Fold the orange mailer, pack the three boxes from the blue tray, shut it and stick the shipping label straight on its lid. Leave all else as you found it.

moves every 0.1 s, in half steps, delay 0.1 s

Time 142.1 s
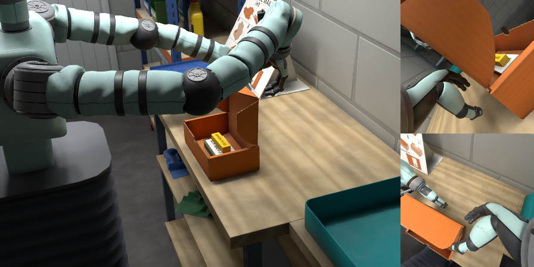C529 R524638559433571522574563524054t512506605i518573606m503573606e488607489 L520687594508594467476534591050t512492604i518429605m503430605e447624621

R459510601
R468518561
R475528524503502497500
R474534497505500491500 L497496495
R467536486506500484500
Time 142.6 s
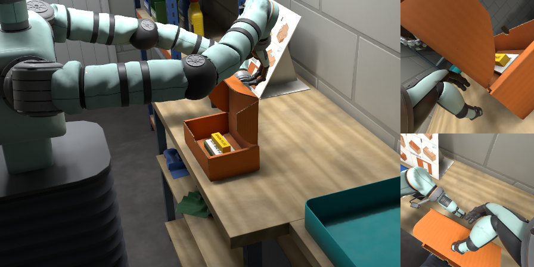C529 R515644577435572523576561524054t512506605i518573606m503573606e487611496 L520687594509594467476535591050t512492604i518429605m503430605e448624621

R457530483507500475500e500544443
R451524483511500468500
R453524485512500466500
R458526489512500466500 L491496495
R462526490511500465500 L487502484
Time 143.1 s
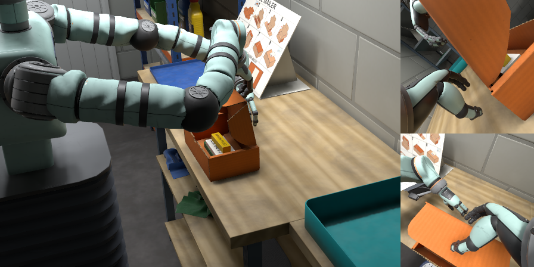C529 R505653573457585530589535528055t513505605i518573606m503573606e486621480 L520687594509594467476534591050t512492604i518429605m503430605e447624622

R466526491511498465500t499501500 L482506475
R469528490511498465500t499501500 L480506471
R471528492511500465500t499502499m500500499 L482504475
R474530491511500465500 L489500485
R477534494511500465500
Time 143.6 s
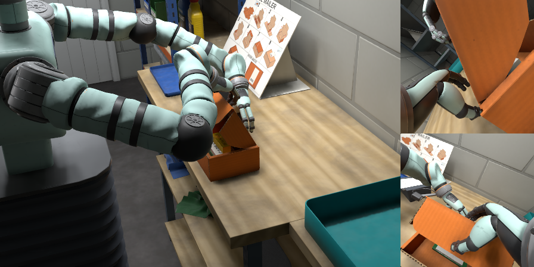C529 R497660571487591540595500531055t513505604i518573606m503574605e482633471 L517689588509594467475534591050t512492604i518429605m503430605e446621627

R479534494511500465500
R478534492511500465500
R479534494512500463500m500499501
R481532495511500468500
R490520497505502481500t498501501
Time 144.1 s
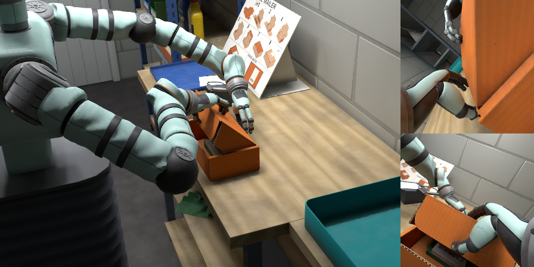C529 R492669570516585550589466529055t513506604i518573606m504574605e473647466 L517689587509594467475534591050t512492604i518429605m503430605e446621627

Rm500498500
hold
R502502501m500498500
Rm500498500
Rt500504500i500499500
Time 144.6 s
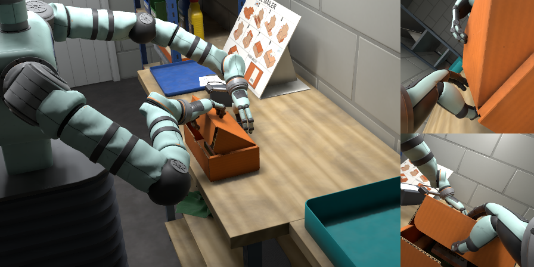C529 R492670569521583552588461528056t512505605i518573606m504574605e471649466 L517689587509594467475534591050t512492604i518429605m503430605e446621626

R500504500498500499500t501507500i500496500m500497500
R496512499502500491500
R491520498503500484500t500507500i500496500e488514495
R491524498504500483500m500496500
R491522498503500487500t500505500
R493512499497500503500t500503500i500498500m500497500
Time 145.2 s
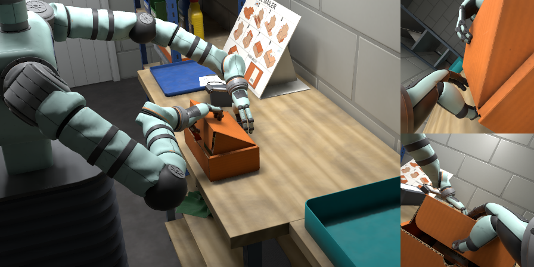C529 R490674569529579554583451527052t513508605i518571606m504574605e468653465 L517689587509594467475534591050t512492604i518429605m503430605e446621626

R494504501494500516500t500501500i500499500
R490506500493500518500
R486512499493500518500t500501500i500501500m500497500
R483518496494500516500t500501500
R479522494495500512500
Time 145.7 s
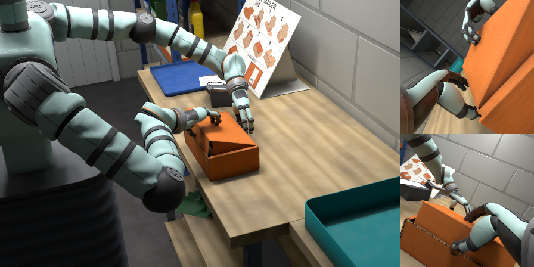C529 R487677568519584551588463529052t513508605i518571606m504576605e468653465 L517689587509594467475534591050t512492604i518429605m503430605e446621627

R479526494495500512500t500497500i500502500m500497500e497504500
R483522496497500510500e500502503
R491512498498500506500
Rm499496500
hold
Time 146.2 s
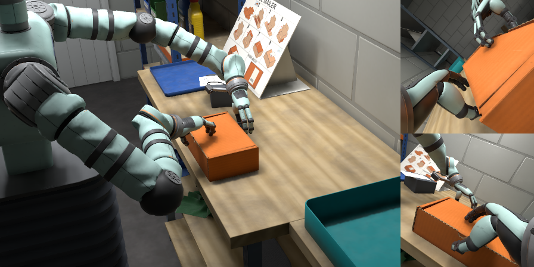C529 R483682567513586549591470530056t513506605i518573606m504576605e467654465 L517689587509594467475534591050t512492604i518429605m503430605e446621627

Rm499495500
hold
Rm499494500
hold
Rm498493500
R500488490 L495486512t500495500i500505500m500503500
R509450464 L489456548497494497500t500490500i500510500m500509500
R519420436m500498500e518442437 L475434581494482495500t500494500i500507500m500506500
R528432406m501503500e508422405 L446438588486466491500t501487498i499508499
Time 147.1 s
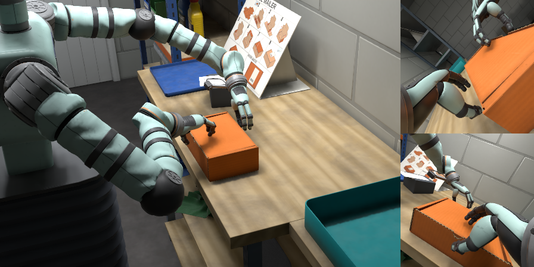C529 R485675562512587548591471530053t513505605i518573606m502569605e469648457 L516683594511593466472536589038t512486604i518436605m504435605e442613638

R533456385m501504500e485412379 L421448580480456489500t500499500i500502500m500501500
R530466375503500500500e460404372 L412452575479452488500t500497500i500503500m500504500
R521468370507500498500e436396373 L416456574479450488500t500499501i500502501
R502472365516500493500e404398380 L422464573479452485500m500504500
R486478372523498491500 L430472569481456482500t501487497i500508498m500504499
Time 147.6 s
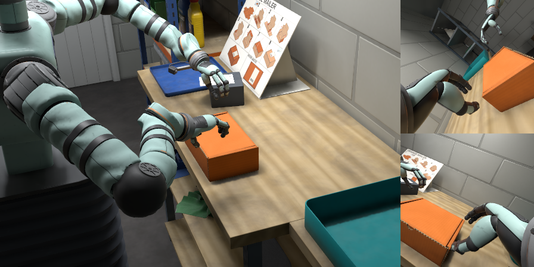C529 R493664530513584552591468528055t513505605i518573606m503573605e455621423 L497670616538584462444554563027t513480604i518441605m504440605e404610668

R478482394522496492500 L446482559487462481500t499500500i500501500m500500501
R480488411518496494500 L458492551490470481500t500502500m500500501
R485490420517498496500e424442469 L466498547492472481500e453534500
R485490430517496496500 L471498541494474482500e424556495
R481492441517494496500e408518474 L474496538494476485500e448556491
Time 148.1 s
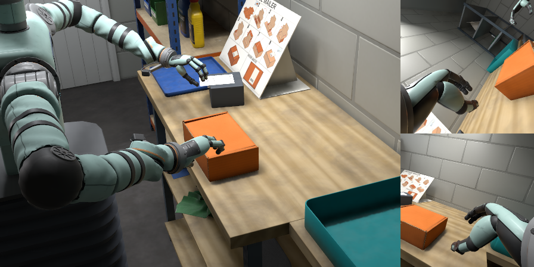C529 R488659504516572567588458524055t513505605i518573606m503573605e431604410 L485666631562572469439569538024t513479604i518443605m504441605e379622671

R481490441515496494500e357600476 L471496538494476485500e427564482
R487488430512502495500e320668505 L472496534494476485500
R491494441e363642528 L462496546492470478500
R493498474e445566522 L455498561490462471500
Re491514505 L455522580490456471500
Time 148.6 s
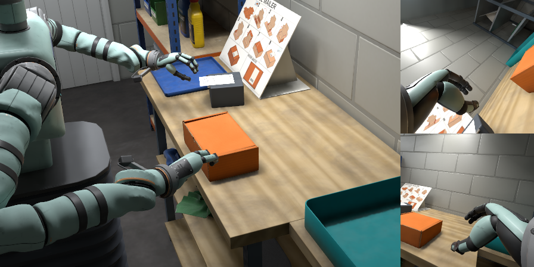C529 R485657489518564574586453521055t513505605i518573606m503573605e399631410 L476665642579559482444581519024t513479604i518442605m504442605e359640663

L463554589490456474500
L480560572492468481500
L495552547495480488500
L501530524498490493500
L499512507
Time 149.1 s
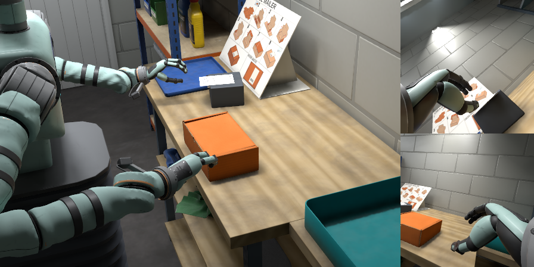C529 R485658489517565574586453521055t513505605i518573606m503573605e399631410 L471677661590543503457590498024t513479604i518442605m504442605e354655652

L499500502500498500500
hold
L498498499
hold
R500498500 L501498498
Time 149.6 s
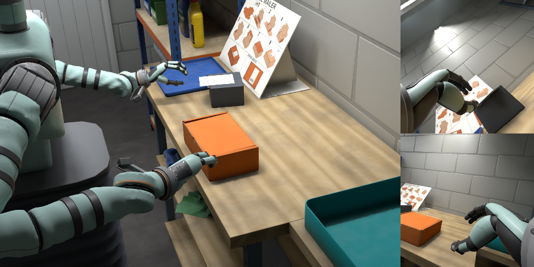C529 R485658489517565574586453521055t513505605i518573606m503573605e399631410 L471677661591542504458591498024t513479604i518442605m504442605e354655652

R501498498
hold
R500498500 L500498500
hold
L500498500
R500498500 L508502499
L531510497
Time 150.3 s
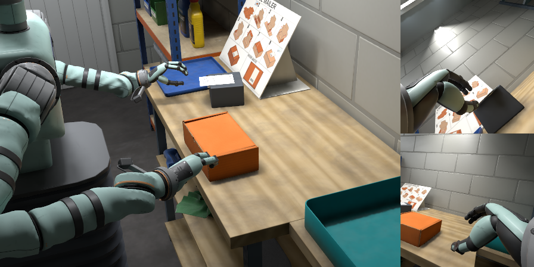C529 R485658489517565574586453521055t513505605i518573606m503573605e399632410 L471678661591542504458591498024t513479604i518442605m504442605e355656652

L549516497
L552514496
L545510498
L538504500
L527498502
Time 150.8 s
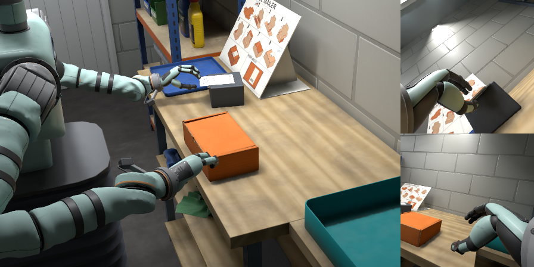C529 R485658489517565574586453521055t513505605i518573606m503573605e399632410 L484682660591542504458591498024t513479604i518442605m504442605e368660651

L513496500
hold
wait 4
L499496502
hold
hold
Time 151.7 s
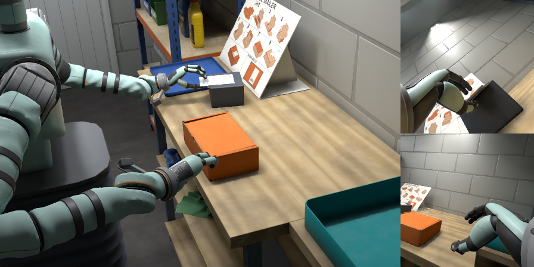C529 R485658489517565574586453521055t513505605i518573606m503573605e399632410 L487681661590542504458591498024t513479604i518442605m504442605e370660651

Li500501500m500502500
Lt500496501i500505500m500505500
Lm500506500
Lt500496500i500505500m500506500
Lt500494500i500505500m500506500
Lt500494500i500505500m500506500
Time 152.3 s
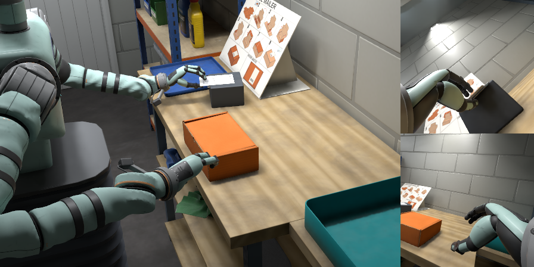C529 R485658489517565574586453521055t513505605i518573606m503573605e399632410 L487681661590542504458591498013t513474605i518449606m504449606e370660651

Li500506500m500506500
Lt500494500i500506500m500506500
Lt499494500i500506500m500505500
Lt499494499m500502499
Lt501488495i499508496m500505497
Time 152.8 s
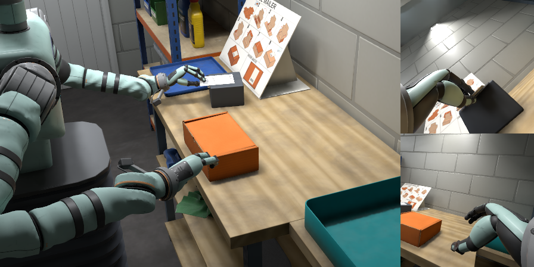C529 R485658489517565574586453521055t513505605i518573606m503573605e399632410 L486681661591542504458591498000t513468605i518455606m503455606e370660651

Lt504474486i498518490m501510493
Lt506464475i498526483m501516490
Lt506464475i498526483
hold
Lt506465476
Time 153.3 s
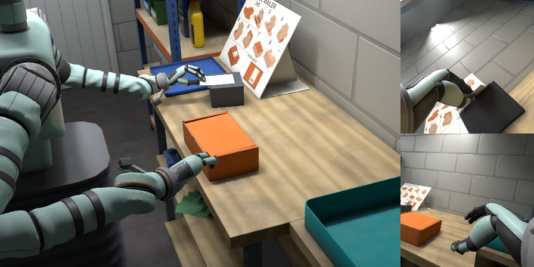C529 R485658489517565574586453521055t513505605i518573606m503573605e399632410 L487681661591542504458591498000t513464603i517457605m504456605e370660651

hold
hold
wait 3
L492484501
L484460500
L470446499
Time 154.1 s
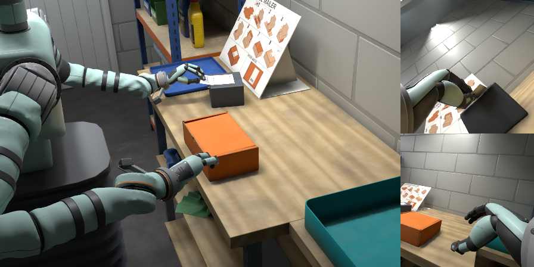C529 R486658489517565574586453521055t513505605i518573606m503573605e399632410 L486677661590542504458591498000t513463603i517457605m504457605e367659652

L460442498
L466442498
L476442498
L484440500
L488440498
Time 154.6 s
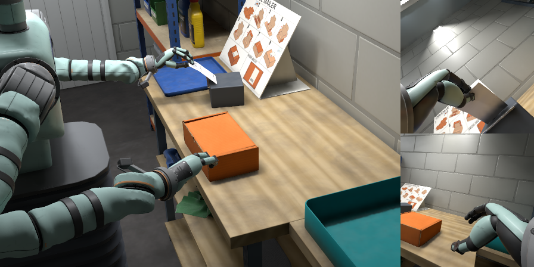C529 R485658489517565574586453521055t513505605i518573606m503573605e399632410 L478662660590543504457590498000t513463603i517457605m504457605e357656652

L491456498
hold
hold
hold
hold
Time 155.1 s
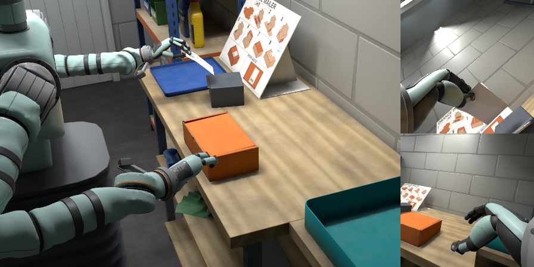C529 R485658489517565574586453521055t513505605i518573606m503573605e399632410 L477656660590542504458591498000t513463603i517457605m504457605e355655652

hold
L500498500
hold
L500498500
Lt506467477i498526483
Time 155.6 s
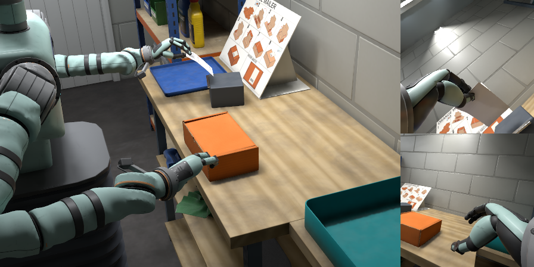C529 R485658489517565574586453521055t513505605i518573606m503573605e399632410 L477656660591542504458591498000t513463603i517457605m504457605e356655653

hold
hold
B499494500
B497481500
B495467500
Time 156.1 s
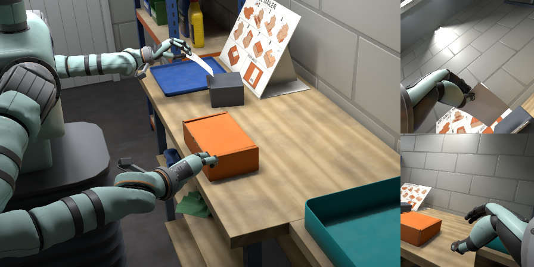C529 R485657487517565574586453521055t513505605i518573606m503573605e399632407 L477657659591542504458591497000t513463603i517457605m504457605e356655649

R501502483503500500500 B493456500
B492450500
B492450500
B493456500
B495468500
